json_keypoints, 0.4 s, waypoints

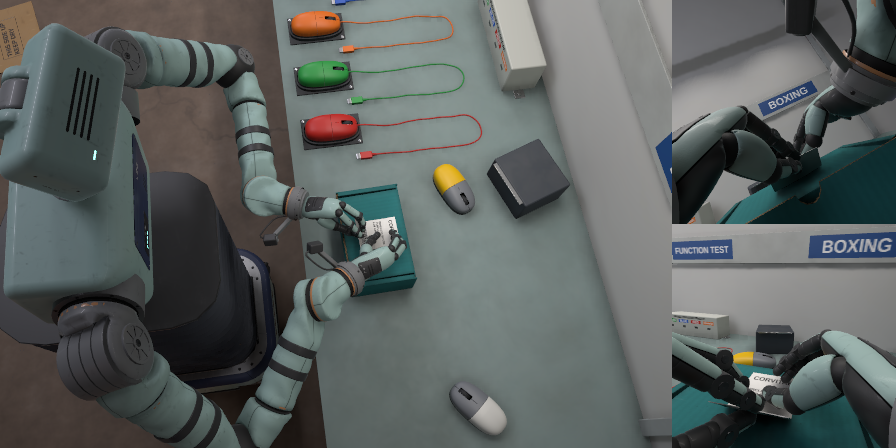R 506 -39 93, 29 71 -64, 95 -12 30, 16, tips 16 27 104, 18 55 105, 4 56 106. L 458 -27 105, 71 -48 -52, -58 2 -81, 0, tips 13 -32 105, 18 -41 105, 3 -40 105. Base. Camera 362 -393 1182, 5 34 -94, 99 -14 0
{"right": {"points": [470.5, -124.7, 169.5, 488.9, -36.9, 87.7, 522.9, -41.2, 98.6], "thumb": [16.0, 27.2, 103.9], "index": [17.7, 55.3, 105.2], "middle": [4.1, 56.4, 105.6]}, "left": {"points": [373.0, 30.6, 167.6, 451.8, -27.2, 97.3, 463.5, -27.5, 113.5], "thumb": [12.5, -32.1, 104.8], "index": [18.2, -41.5, 105.3], "middle": [3.1, -40.2, 104.9]}, "base": [0.0, 0.0, 0.000]}

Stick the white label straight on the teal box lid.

{"right": {"points": [472.2, -124.4, 165.2, 487.4, -36.7, 82.0, 527.7, -41.8, 94.8], "thumb": [11.2, 20.7, 104.8], "index": [17.7, 55.4, 105.1], "middle": [3.9, 56.2, 105.7]}, "left": {"points": [373.0, 30.8, 167.5, 451.8, -27.2, 97.3, 463.5, -27.5, 113.5], "thumb": [13.8, -44.3, 100.6], "index": [17.1, -34.7, 102.0], "middle": [3.7, -37.3, 102.7]}}
